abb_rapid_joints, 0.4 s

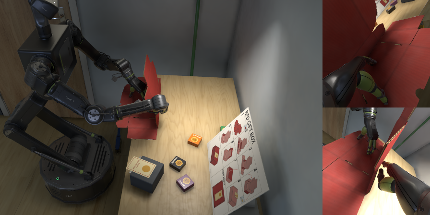R joints 60 19 -32 51 75 -93 -72, 585 -164 846, -1 1 -100, 2 100 1, 41, tips 26 84 89, 25 139 102, 4 139 114, -10 38 59, -21 38 54. L joints 28 18 -42 112 20 -81 22, 461 33 794, 4 -2 -100, -88 47 -4, 96, tips 15 14 121, 23 -106 124, 6 -107 125, -10 -40 66, -22 -39 60. Torso joints 369. Base. Camera 641 -1244 1888, -2 74 -67, 100 5 2
T_ROB_R: MoveAbsJ [60.3,19.4,-32.1,51.5,74.9,-92.8,-72.4], vmax, fine, tool0;
T_ROB_R: g_MoveTo 40.9;
T_ROB_R: Set_thumb [25.7,83.6,88.9];
T_ROB_R: Set_index [25.0,139.4,101.9];
T_ROB_R: Set_middle [4.0,139.4,113.6];
T_ROB_R: Set_ring [-9.8,37.7,59.1];
T_ROB_R: Set_little [-21.5,37.9,54.5];
T_ROB_L: MoveAbsJ [28.0,18.3,-42.1,111.7,20.3,-81.0,22.3], vmax, fine, tool0;
T_ROB_L: g_MoveTo 96.0;
T_ROB_L: Set_thumb [15.4,13.6,121.4];
T_ROB_L: Set_index [23.3,-106.0,124.1];
T_ROB_L: Set_middle [6.1,-107.1,125.0];
T_ROB_L: Set_ring [-9.7,-40.3,66.4];
T_ROB_L: Set_little [-21.5,-38.7,60.2];
Set_torso [369.0];
Set_base [0.0,0.0,0.0];

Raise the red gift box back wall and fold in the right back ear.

T_ROB_R: MoveAbsJ [60.1,20.1,-35.0,56.2,71.6,-94.6,-68.9], vmax, fine, tool0;
T_ROB_R: g_MoveTo 40.3;
T_ROB_R: Set_thumb [25.8,83.8,88.8];
T_ROB_R: Set_index [27.2,141.8,98.6];
T_ROB_R: Set_middle [4.1,138.9,114.2];
T_ROB_R: Set_ring [-10.0,38.0,59.4];
T_ROB_R: Set_little [-20.9,38.0,54.7];
T_ROB_L: MoveAbsJ [28.6,18.4,-42.6,109.8,22.7,-80.8,20.2], vmax, fine, tool0;
T_ROB_L: Set_thumb [15.8,16.9,120.1];
T_ROB_L: Set_middle [8.1,-104.0,127.0];
T_ROB_L: Set_ring [-9.7,-40.4,66.2];
T_ROB_L: Set_little [-21.4,-38.8,60.8];
Set_base [0.0,-0.1,0.0];
